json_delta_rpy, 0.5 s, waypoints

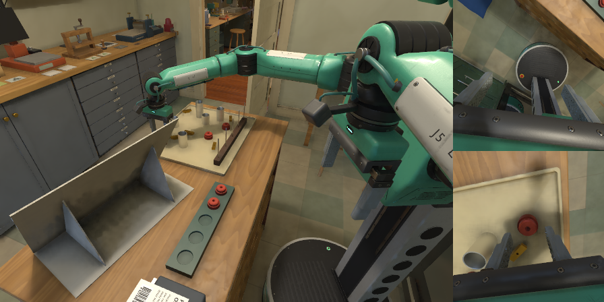R 748 -376 62, 0 1 -100, 91 -42 0, 52. L 332 208 330, 0 0 -100, 0 -100 0, 110. Base. Camera 557 487 614, -8 -80 -60, -100 7 3

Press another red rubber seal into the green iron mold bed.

{"right": {"position": {"x": -0.7, "y": 1.7, "z": -13.2}}, "base": {"forward": -0.1, "left": -0.2, "turn_left": 0.0}}
